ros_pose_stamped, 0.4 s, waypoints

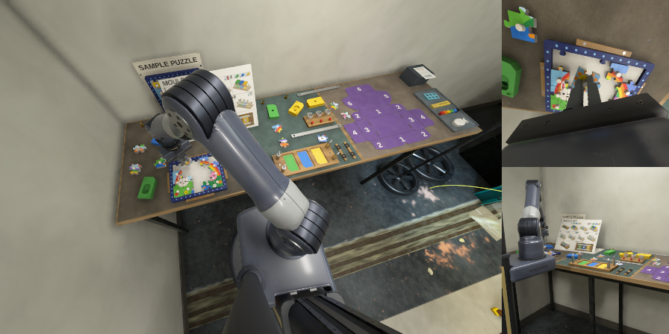R 440 384 78, -1 -2 -100, 59 -81 1, 10. Base. Camera 25 146 732, 46 -7 -88, -15 -99 0
pose: {position: {x: 0.4404, y: 0.3841, z: 0.0782}, orientation: {x: 0.951, y: 0.308, z: -0.005, w: 0.007}}
gripper: {position: 0.0105}
base: {forward: 0.0000, left: 0.0000, turn_left: 0.000}

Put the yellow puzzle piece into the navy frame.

pose: {position: {x: 0.4486, y: 0.4390, z: 0.0614}, orientation: {x: 0.918, y: 0.397, z: 0.000, w: 0.004}}
gripper: {position: 0.0064}
